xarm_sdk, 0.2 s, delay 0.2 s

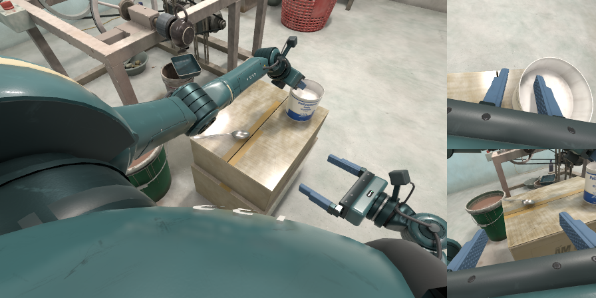R 441 32 506, 16 96 -21, 99 -17 0, 110. L 754 242 488, 71 -27 -65, -31 -95 5, 40. Camera 88 46 962, 47 37 -80, 62 -79 0
right.set_servo_cartesian([440.9, 31.8, 506.2, 178.7, -77.9, 81.6])
right.set_gripper_position(850)
left.set_servo_cartesian([754.3, 242.0, 487.5, 175.3, -49.4, -14.4])
left.set_gripper_position(307)

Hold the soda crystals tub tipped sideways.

right.set_servo_cartesian([440.8, 32.0, 505.9, 178.7, -77.9, 81.6])
left.set_servo_cartesian([754.2, 242.0, 486.7, 175.3, -49.4, -14.3])
left.set_gripper_position(14)
